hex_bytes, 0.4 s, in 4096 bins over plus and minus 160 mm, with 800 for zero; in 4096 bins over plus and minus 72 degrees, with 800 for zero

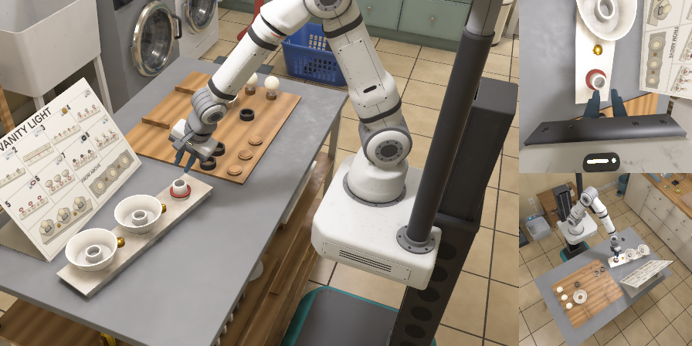R -186 878 1075, -36 92 15, -85 -39 36, 20. Base. Camera 1015, 1 64 77, 100 -2 0

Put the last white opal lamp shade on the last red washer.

322882839800800800D09800800800
